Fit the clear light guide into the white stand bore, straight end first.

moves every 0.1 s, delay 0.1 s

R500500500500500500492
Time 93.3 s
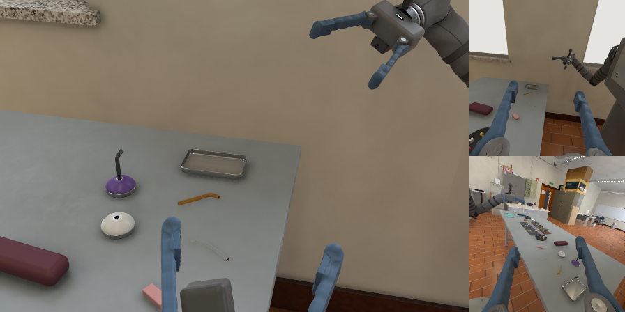C533 R546587460427510432434463565124e651630468 L505579338513507599599508486124e557624244

R498502498500500498500
R494504495499500494483
R488509491498501488500
R483513486497502482489
R479516483496503477500
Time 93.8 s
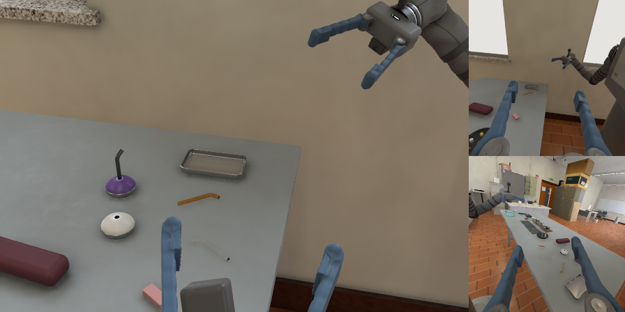C533 R543590458428516432431471567099e650628470 L505579338513507599599508486124e557624244

R477518482496504475491
R477518482496505475500e483487518
R477519482497506475492e480488517
R477519482497507476500
R478519482498508476492
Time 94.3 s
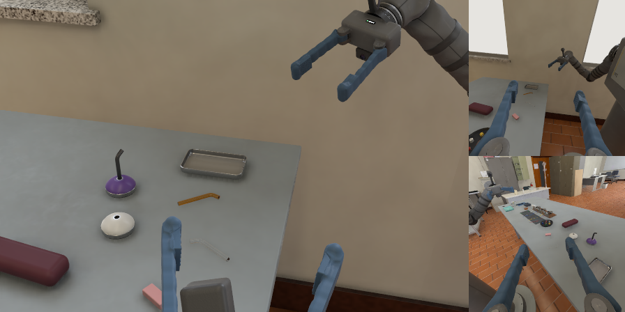C533 R534597450433537435430500572082e643623478 L505579338513507599599508486124e557624244

R478519482498509476500
R478519482498510476492
R478520483498511476500
R478520483499511477491
R479520483499512477500
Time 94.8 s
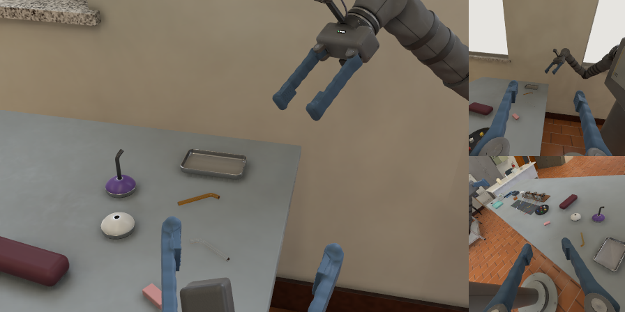C533 R525605443440555442443522579061e633618483 L505579338513507599599508486124e557624244

R479520483499512477492e459491504
R479520483500513478500e457492501
R479521483500514478492
R479521484501514479500
R479521484502515479493
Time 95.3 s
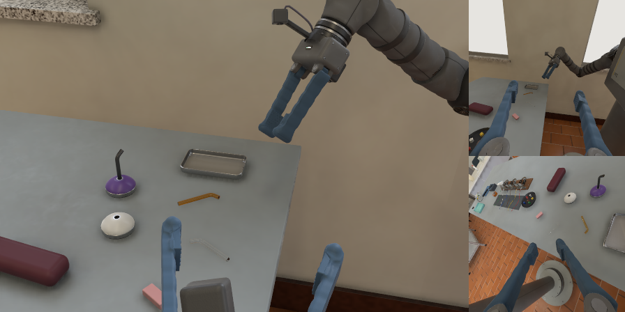C533 R516614436453574452471538587041e613613484 L505579338513507599599508486124e557624244

R479522484502515480500
R480522483503516480500
R480522484503517480500e459482495
R481522484504517481500e461475498
R481523485505518482500e462471499
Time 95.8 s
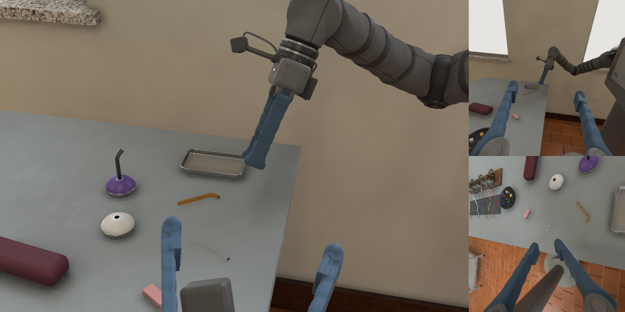C533 R508622430465586462499540592034e599609482 L505579338513507599599508486124e557624244

R481524486505518482500e462470497
R482524486505518483500e461470494
R482524487506518483500e461469491
R483524487507519484500e461470488
R483525487508519485500e461473483
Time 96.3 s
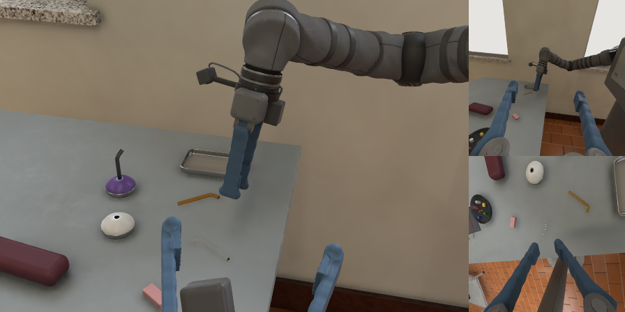C533 R500633423482596477535527590034e580595479 L505579338513507599599508486124e557624244

R483526487508520486500e461476478
R484526488509520486500e462479474
R485525489509518487500e465482472
R488522490508516489500e469484473
R490518492507513492500e476488477
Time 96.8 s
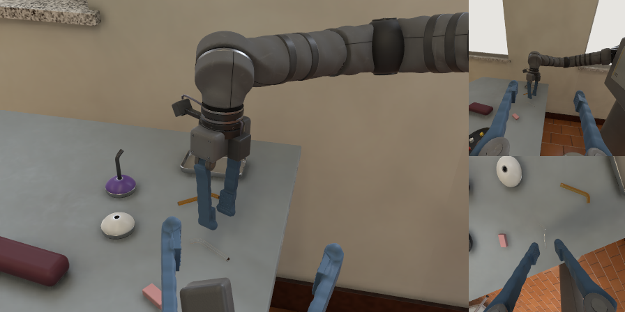C533 R494644418498600492561508579034e564586469 L505579338513507599599508486124e557624244

R493514495506510494500
R495509497504507496500
hold
hold
hold
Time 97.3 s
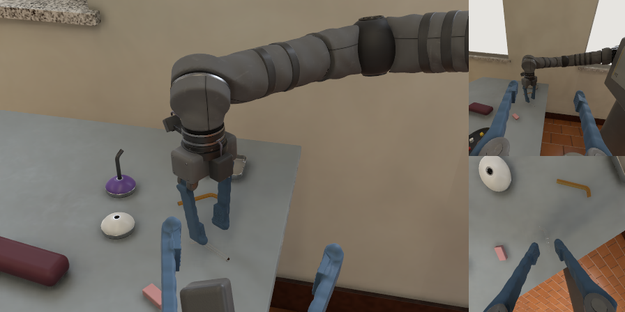C533 R492648417504600497569500573034e560584464 L505579338513507599599508486124e557624244

hold
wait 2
R500510502500500500485
R500519503
R500525503
R500524502
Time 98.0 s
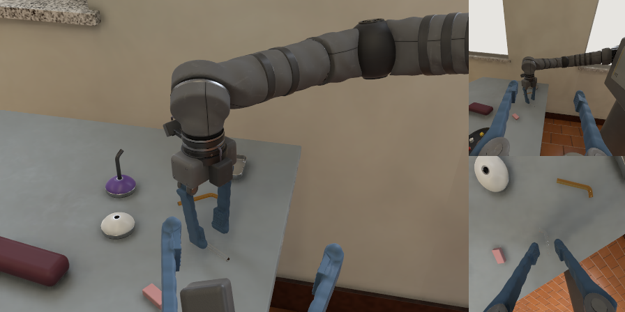C533 R492652417504600497569500573033e560586463 L505579338513507599599508486124e557624244

R500520501
R500515500
R500510500
R499506500
hold
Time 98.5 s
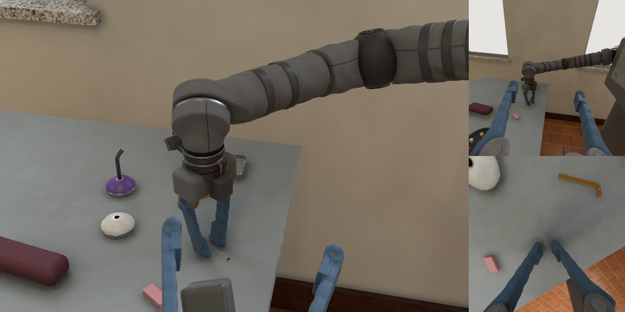C533 R492657418503600497569500573019e561589462 L505579338513507599599508486124e557624244

R500505500500500500490
R500505500500500500490
R500505500500500500490
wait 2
R500504500
R500504500499500500497
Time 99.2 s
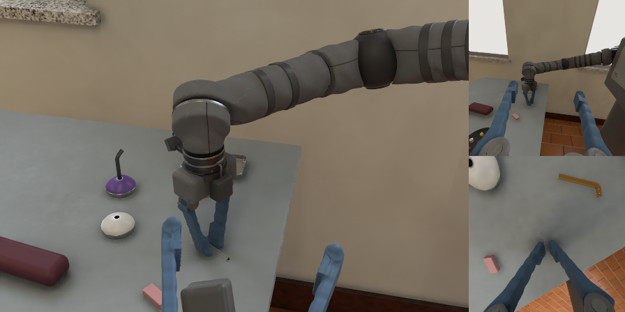C533 R491658418503600498569500573009e561589462 L505579337513507599599508486124e557624244

hold
hold
R500500500
R500496500500499500500
R499490500498496504500
R498485500496493509500
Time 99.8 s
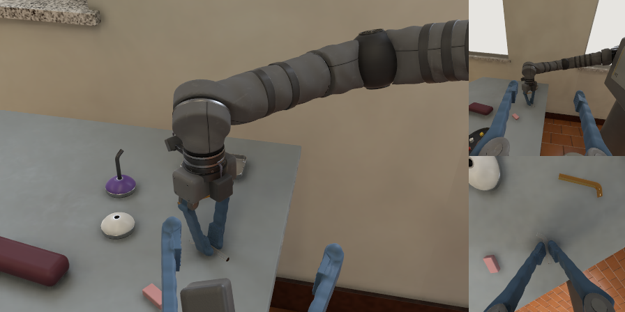C533 R491657418503600497568500573006e561589463 L505579338513507599599508486124e557624244

R495481501495490513500
R492480501494487516500
R489479502494486518500
R487479503494485520500
R485480504495486521500
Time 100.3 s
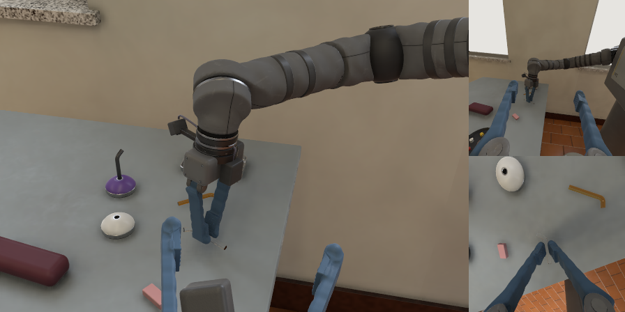C533 R489650418487599490556516581006e567590470 L505579337513507599599508486124e557625244

R483482504496486521500
R481484505497486521500
R480484506497486521500
R479486506498487522500
R478486506498488522500
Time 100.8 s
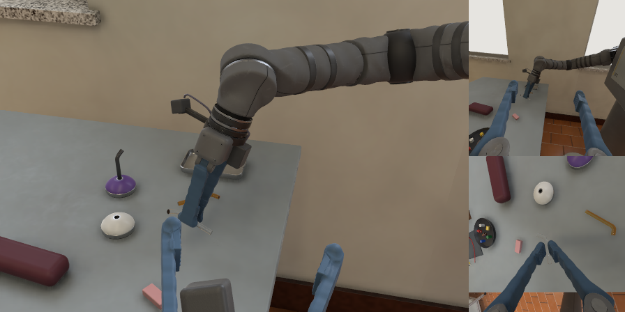C533 R482643420462590479531534589006e577595477 L505579337513507599599508486124e557625244

R478488506499488523500
R478489507500488523500
R478490507501489524500
R477491508502490524500
R477492507502490524500
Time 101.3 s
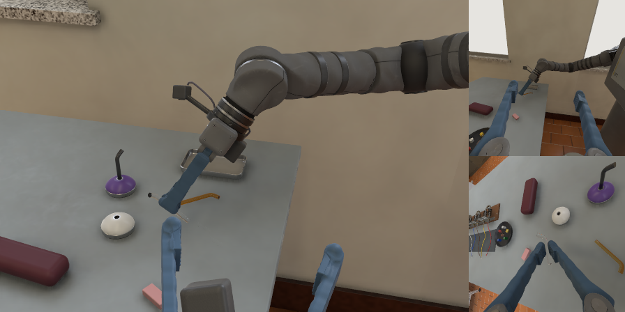C533 R472638423438573469501540592006e587603480 L505579338513507599599508486124e557625244

R477493508502491524500
R477494508503492524500
R477495508504493524500
R477496507504493525500
R477497508504494525500
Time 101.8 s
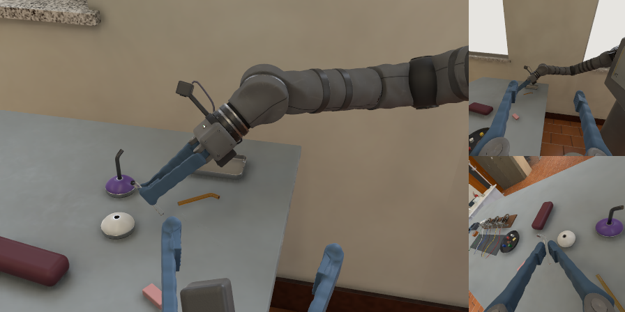C533 R462635425422551463477532592006e592610478 L505579337513507599599508486124e557625244

R477499508504495525500
R478500508505496525500e500512490
R480503507505497523500e498515486
R482505507505498521500e499523477
R485506507504499519500
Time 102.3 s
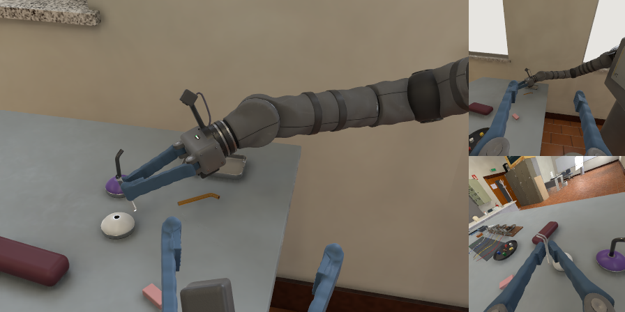C533 R454635428413525458461516591006e592616473 L505579338513507599599508486124e557624244

R488508506504500518500
R492509504504500516500
R495509503503501513500
R498506502502501509500
R499504501
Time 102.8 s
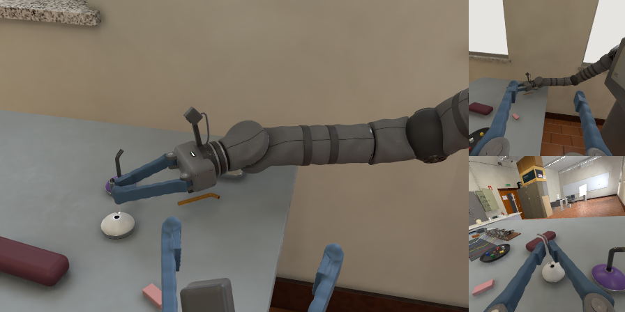C533 R449638430409507458459502591006e592629457 L505579338513507599599508486124e557624244

hold
hold
hold
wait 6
R500501500
R500503501
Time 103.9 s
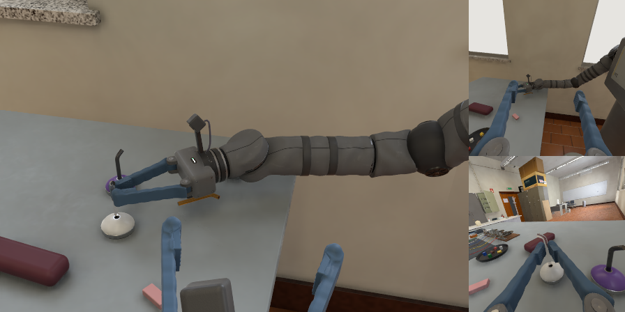C533 R449639430409505459459501591006e592630455 L505579338513507599599508486124e557624244

R500505500
R500506500
R500506500
R500507500
R500507500
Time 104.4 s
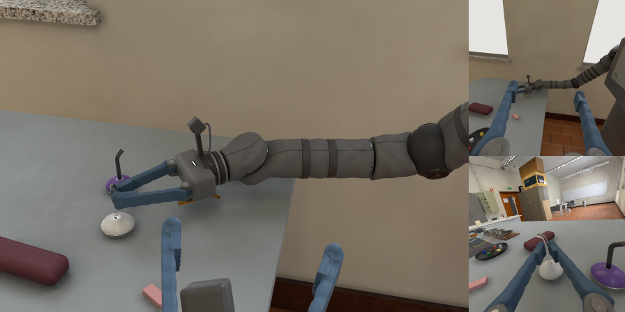C533 R449641430409505459459501591006e592631454 L505579338513507599599508486124e557624244

R500507500
R500506500
R500506500
R500507500
R500507500
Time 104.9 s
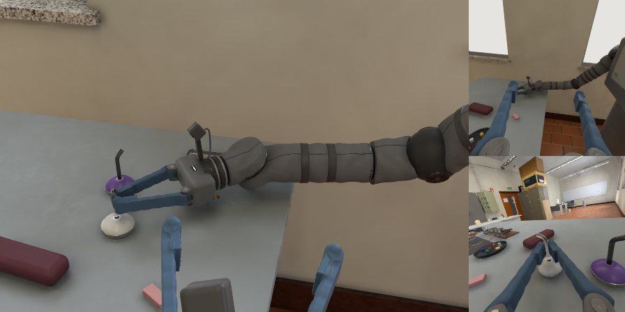C533 R449644430409505459459501591006e591631452 L505579338513507599599508486124e557624244

R500506500
R500505500
hold
hold
hold
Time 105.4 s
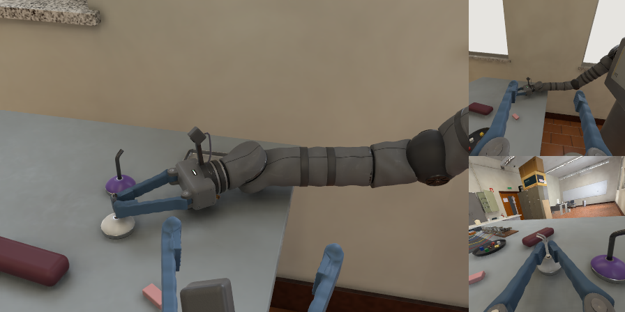C533 R449646430409505459459501591006e591632451 L505579338513507599599508486124e557624244

R500501500501500500525
hold
hold
R500501500500500500500
hold
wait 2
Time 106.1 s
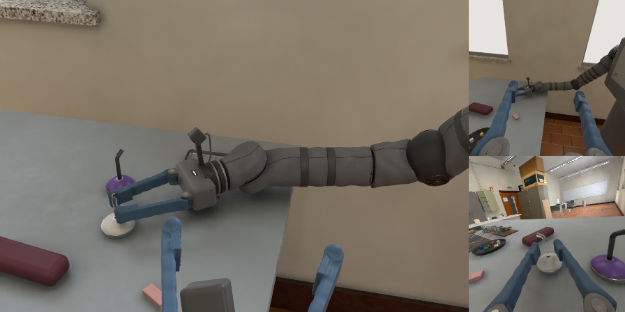C533 R449646430409505459459500591031e591632451 L505579338513507599599508486124e557624244

R503500502
R509499504
R518494509501500498500
R527486513503500495500
R530476514504500492500
R528467512504499491500
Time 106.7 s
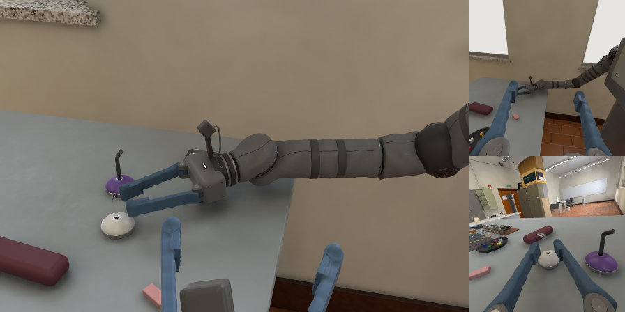C533 R456642434409510460459500591031e599629462 L505579338513507599599508486124e557625244

R525463510504499491500
R522461508503499491500
R518463507503499491500
R512473504
hold
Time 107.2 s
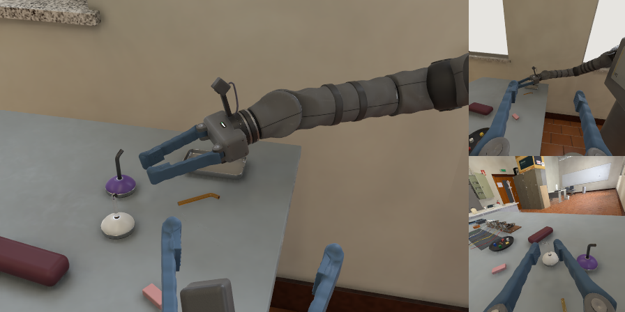C533 R465628437411523460459499591031e603609484 L505579337513507599599508486124e557625244

hold
hold
hold
R500500500
hold
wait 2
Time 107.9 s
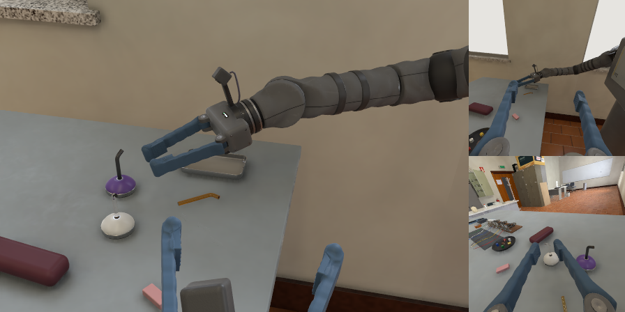C533 R465627437412524460458500591031e603608485 L505579338513507599599508486124e557624244

R500500500500501500500
hold
hold
hold
hold
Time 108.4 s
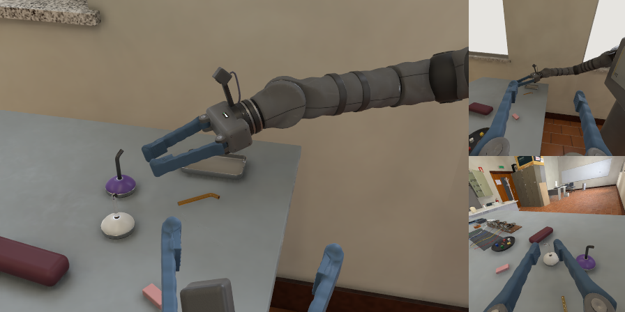C533 R465627437411524460459500591031e604608485 L505579338513507599599508486124e557624244

hold
hold
hold
hold
hold
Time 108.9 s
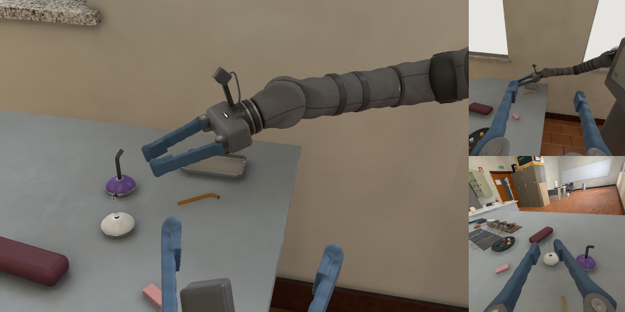C533 R465627437411524460459500591031e604608485 L505579338513507599599508486124e557624244

done
